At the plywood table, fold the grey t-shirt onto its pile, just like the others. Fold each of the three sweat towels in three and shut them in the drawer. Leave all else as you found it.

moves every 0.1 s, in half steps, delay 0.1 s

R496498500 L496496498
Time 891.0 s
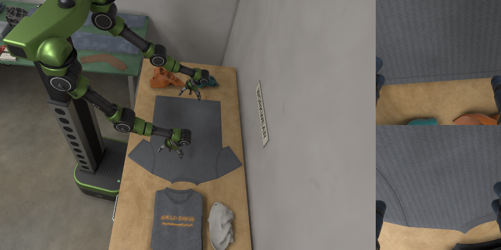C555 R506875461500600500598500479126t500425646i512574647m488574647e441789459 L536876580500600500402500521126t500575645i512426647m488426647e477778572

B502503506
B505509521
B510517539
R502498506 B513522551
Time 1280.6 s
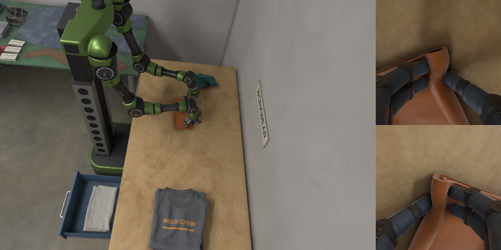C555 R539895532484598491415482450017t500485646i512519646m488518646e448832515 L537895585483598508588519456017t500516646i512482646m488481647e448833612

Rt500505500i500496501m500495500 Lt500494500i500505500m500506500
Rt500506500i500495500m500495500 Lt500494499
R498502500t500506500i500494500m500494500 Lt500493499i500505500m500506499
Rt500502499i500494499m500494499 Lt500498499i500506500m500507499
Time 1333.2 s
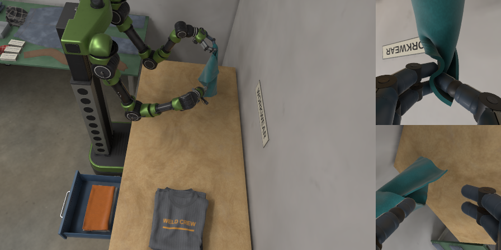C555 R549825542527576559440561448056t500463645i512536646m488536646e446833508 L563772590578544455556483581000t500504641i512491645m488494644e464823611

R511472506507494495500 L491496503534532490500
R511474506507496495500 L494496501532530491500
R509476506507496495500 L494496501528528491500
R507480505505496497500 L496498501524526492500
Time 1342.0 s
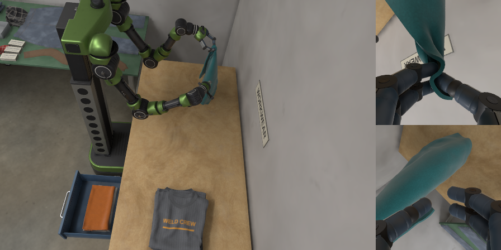C555 R554818551516572568435560452022t500482643i512520645m488521645e457829509 L562771591572548451567468567000t500504641i512492645m488493644e465823614

R500500522503500515500 L498500500483484505500
R500500522503500515500 L498500500483484503500
R500500522503502515500 L498500502483484503500
R500498522503502515500 L498498502483484503500
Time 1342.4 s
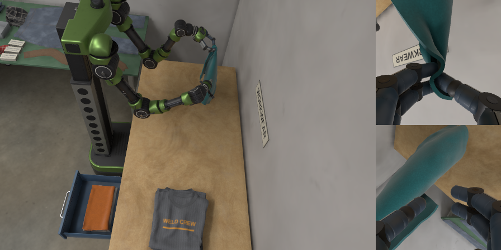C555 R554818555510571569430555454031t500476645i512524647m488523646e459828510 L562772591575546453561477576000t500504641i512491645m488494644e464823612

R500498522503502515500 L496498499481484505500
R500498520502500514500 L496498499483486505500
R501500516502500513500 L498498500485488503500
R500500512 L498500502489492502500
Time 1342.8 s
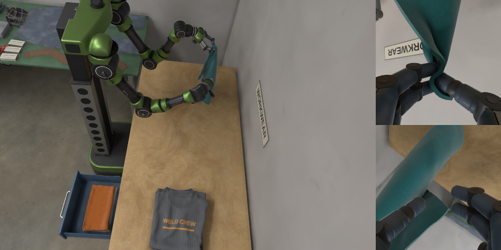C555 R554818558504571571426549455031t500475645i512524647m488523647e461826511 L562772591578543455555486582000t500504641i512491645m488494644e464823611

hold
Li500517492
hold
hold
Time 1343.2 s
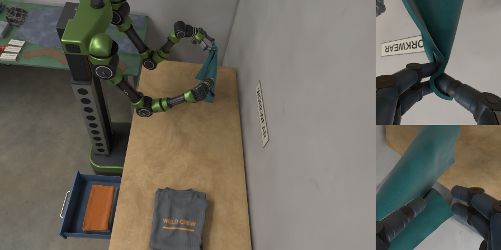C555 R555818559502571571424548455031t500475645i512524647m488523647e462826512 L562772591579542456553490584000t500504641i512491645m488494644e464823611

L498498500
hold
hold
hold
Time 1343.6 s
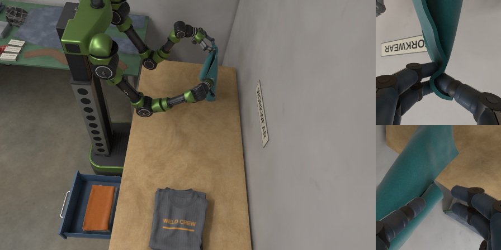C555 R555818559503571571424548455031t500475645i512524647m488523647e462826512 L562772591579542456553490584000t500504641i512492645m488494644e464823611

hold
hold
hold
hold
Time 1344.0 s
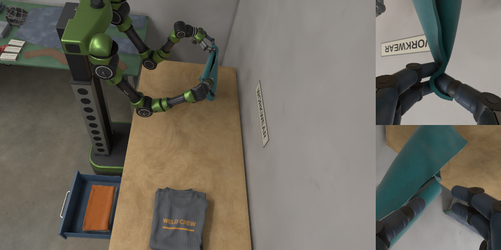C555 R555818559503571571424548455031t500475645i512524647m488523647e462826512 L562772591579542456553490584000t500504641i512492645m488494644e464823611

hold
hold
hold
hold
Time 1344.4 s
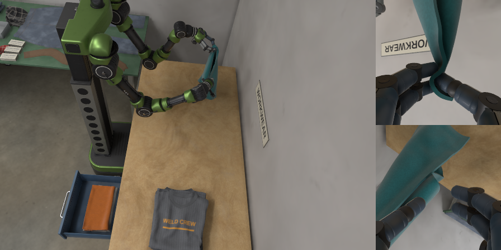C555 R555818559503571571424548455031t500475645i512524647m488523647e462826512 L562772591579542456553490584000t500504641i512492645m488494644e464823611

hold
hold
hold
hold
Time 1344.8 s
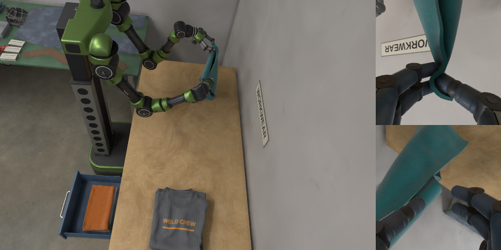C555 R555818559503571571424548455031t500475645i512524647m488523647e462826512 L562772591579542456553490584000t500504641i512492645m488494644e464823611

hold
hold
hold
hold
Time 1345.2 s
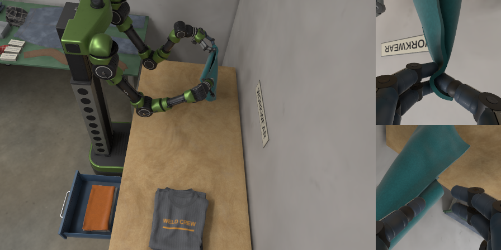C555 R555818559503571571424548455031t500475645i512524647m488523647e462826512 L562772591579542456553490584000t500504641i512492645m488494644e464823611

hold
hold
hold
hold
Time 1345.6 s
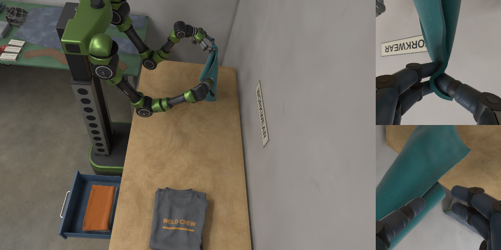C555 R555818559503571571424548455031t500475645i512524647m488523647e462826512 L562772591579542456553490584000t500504641i512492645m488494644e464823611

hold
hold
hold
hold
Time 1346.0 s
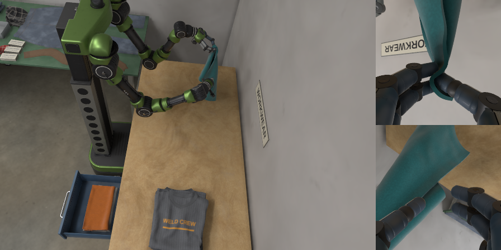C555 R555818559503571571424548455031t500475645i512524647m488523647e462826512 L562772591579542456553490584000t500504641i512492645m488494644e464823611

hold
hold
hold
hold
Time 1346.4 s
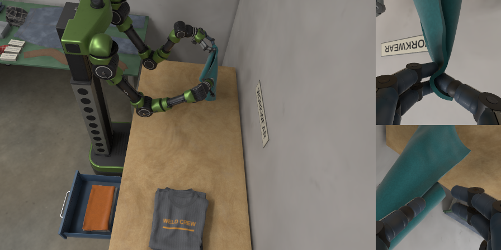C555 R555818559503571571424548455031t500475645i512524647m488523647e462826512 L562772591579542456553490584000t500504641i512492645m488494644e464823611

hold
hold
hold
hold
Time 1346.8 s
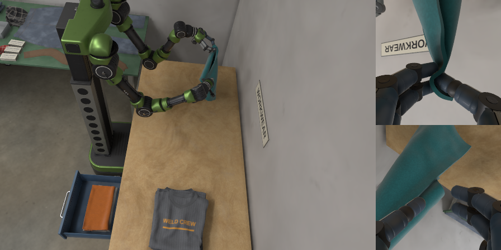C555 R555818559503571571424548455031t500475645i512524647m488523647e462826512 L562772591579542456553490584000t500504641i512492645m488494644e464823611

hold
hold
hold
hold
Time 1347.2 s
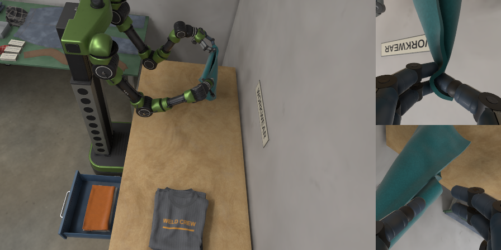C555 R555818559503571571424548455031t500475645i512524647m488523647e462826512 L562772591579542456553490584000t500504641i512492645m488494644e464823611

hold
hold
hold
hold
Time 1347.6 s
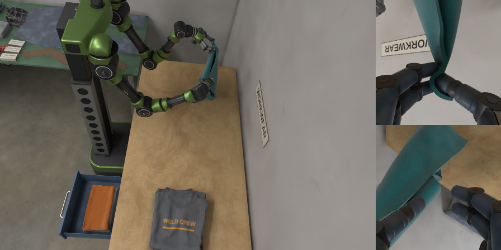C555 R555818559503571571424548455031t500475645i512524647m488523647e462826512 L562772591579542456553490584000t500504641i512492645m488494644e464823611

hold
hold
hold
hold
hold
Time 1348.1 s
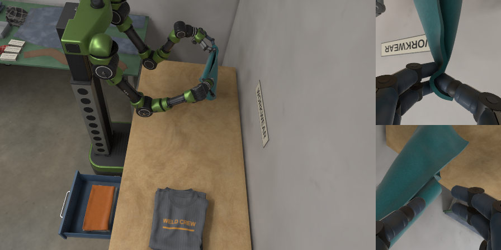C555 R555818559503571571424548455031t500475645i512524647m488523647e462826512 L562772591579542456553490584000t500504641i512492645m488494644e464823611

hold
hold
hold
hold
